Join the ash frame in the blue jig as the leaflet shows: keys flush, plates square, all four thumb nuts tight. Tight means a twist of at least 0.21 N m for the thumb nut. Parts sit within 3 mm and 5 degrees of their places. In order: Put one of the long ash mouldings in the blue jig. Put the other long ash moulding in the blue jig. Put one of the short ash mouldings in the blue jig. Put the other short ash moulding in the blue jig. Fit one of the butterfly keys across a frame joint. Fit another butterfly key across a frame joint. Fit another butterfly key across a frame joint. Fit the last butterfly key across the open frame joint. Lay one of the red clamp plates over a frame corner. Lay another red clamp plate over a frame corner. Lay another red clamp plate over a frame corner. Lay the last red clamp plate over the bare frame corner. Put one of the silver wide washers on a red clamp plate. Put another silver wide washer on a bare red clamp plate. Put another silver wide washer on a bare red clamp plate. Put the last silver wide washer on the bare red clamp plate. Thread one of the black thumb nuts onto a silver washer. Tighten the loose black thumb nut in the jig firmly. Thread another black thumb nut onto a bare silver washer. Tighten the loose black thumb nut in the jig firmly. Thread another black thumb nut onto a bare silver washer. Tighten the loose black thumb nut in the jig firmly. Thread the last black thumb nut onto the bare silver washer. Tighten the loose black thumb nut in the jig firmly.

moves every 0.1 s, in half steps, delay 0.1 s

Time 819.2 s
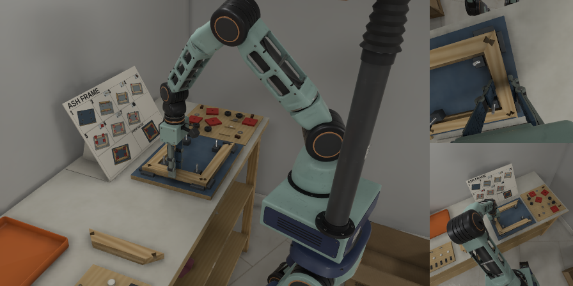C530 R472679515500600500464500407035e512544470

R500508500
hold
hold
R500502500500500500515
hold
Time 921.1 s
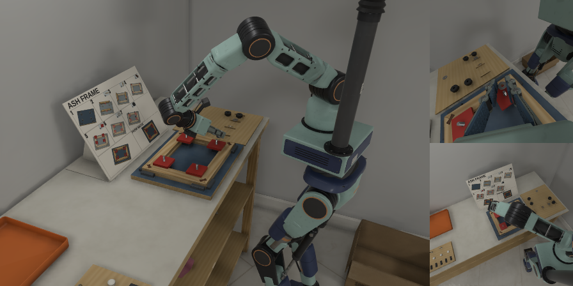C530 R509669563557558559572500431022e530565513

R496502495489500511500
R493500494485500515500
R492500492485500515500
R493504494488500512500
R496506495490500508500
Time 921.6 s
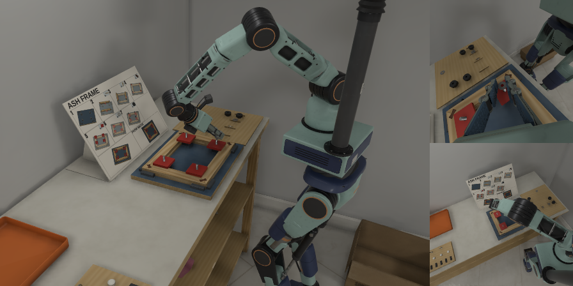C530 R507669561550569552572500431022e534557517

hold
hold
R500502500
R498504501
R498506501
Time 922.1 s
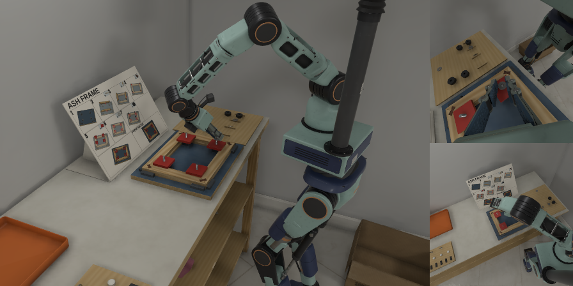C530 R507670561548572550572499431022e534556517

R500508500
R500506500499500503500
hold
R500500500500500500500
hold
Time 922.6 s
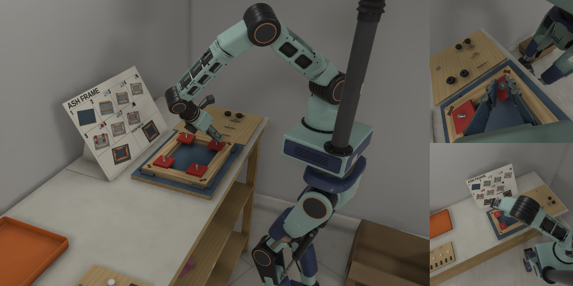C530 R507671561548573549572500431022e534557518

R500502500
R500512500
R500522500
R498518501
R500508500500500500510
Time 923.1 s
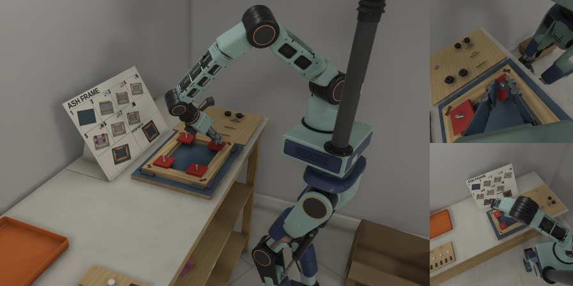C530 R507674561548572550572499431022e532559517

R500502500500500500508
hold
hold
R500496500
R500474506500498500500
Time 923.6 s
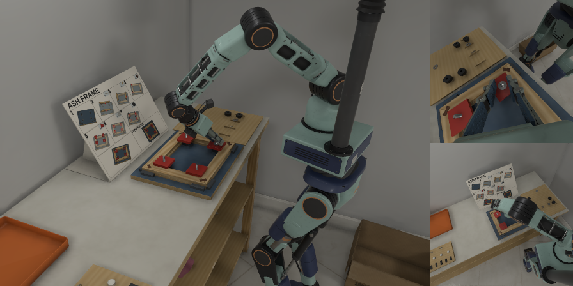C530 R507675561548572550572499431030e532559517

R497452519500496500500
R487458553501488502500e515474511
R477476590503478501500
R475488606504474500500
R474494610504474500500
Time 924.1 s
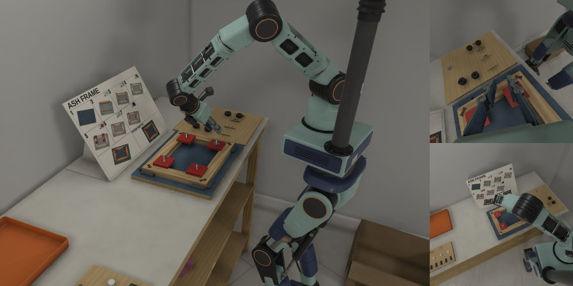C530 R503666575541572556580501440030e534553522

R474498610506474500500
R473500611508474499500
R473500611507472497500
R474498608507472497500
R474500608510474498500e481520517
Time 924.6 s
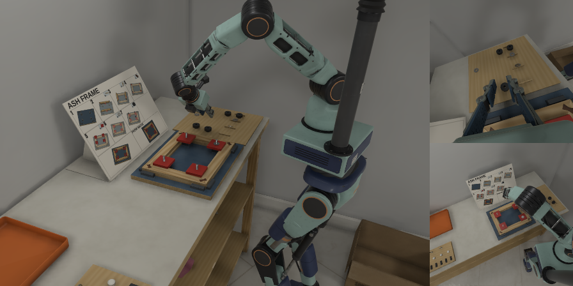C530 R495666606528568568592501461030e530555530

R473500607512474497500e478528514
R471502607511474495500e475530519
R473506602511476495500
R478514583510480498500
R482524562508484499500
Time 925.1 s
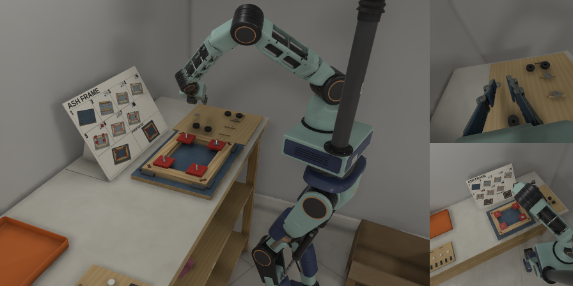C530 R488667635514561578598500482030e523564536

R486536540506490498500
R493546525504494498500
R495550509
R498546501
R500530500
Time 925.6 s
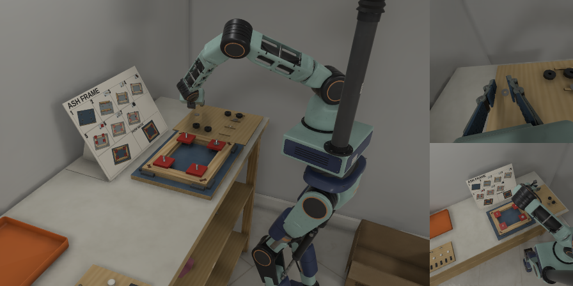C530 R485678642510558581599499489030e517576537

hold
hold
R499500498
hold
hold
R500512500
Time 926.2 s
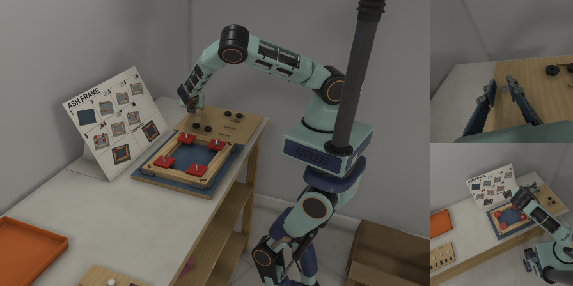C530 R485680642509558581599499489030e517576537

R500522500
R501526502
R500520500
R502516499
R500508500
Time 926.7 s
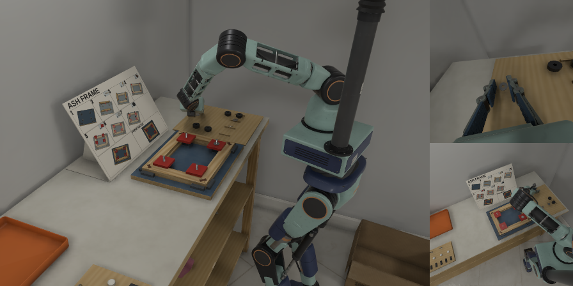C530 R485686642510558581599499489030e515581537

R500504500
R500504500498500501500
R500504500498500501490
R500504500498500501490
R500504500500500500490
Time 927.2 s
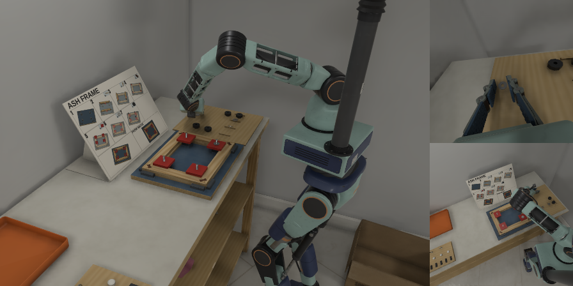C530 R486686642510558581599500489026e515581537

R498504501500498500496
hold
hold
hold
hold
R498478501
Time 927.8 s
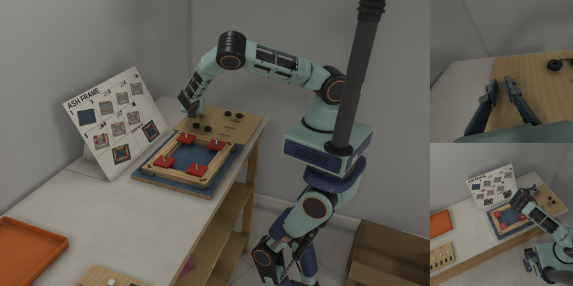C530 R486686642509558581599500489022e515581537

R499450498
R500424496
R500414485500502500500
R495434452
R490460420
